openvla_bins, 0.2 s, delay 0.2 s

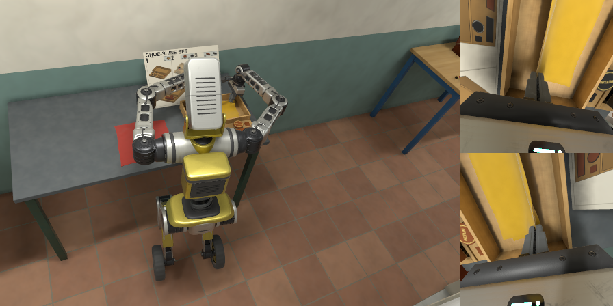R 7 -303 1894, -29 64 71, -38 -76 52, 2. L -186 -257 1816, -4 58 81, 40 75 -52, 2. Base. Camera 1337, 17 -61 -77

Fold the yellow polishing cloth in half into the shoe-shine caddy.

125 131 137 128 128 128 1 125 131 137 128 128 128 3 128 128 128
